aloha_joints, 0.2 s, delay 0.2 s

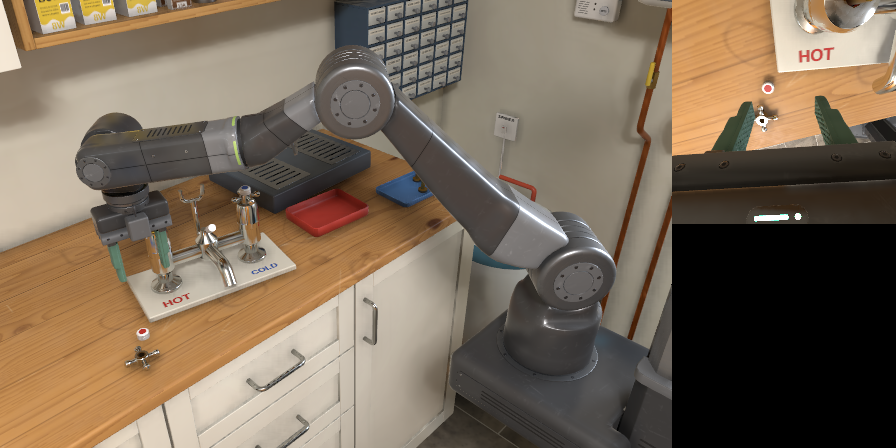R joints -48 56 41 0 83 59, 564 464 128, 0 0 -100, -19 -98 0, 62. Torso joints 484. Camera -264 785 708, 63 -58 -52, -68 -73 -2
[-0.838, 0.981, 0.708, 0.002, 1.455, 1.030, 0.56, 0.484]

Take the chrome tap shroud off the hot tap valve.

[-0.722, 0.988, 0.549, -0.002, 1.606, 0.914, 0.56, 0.484]
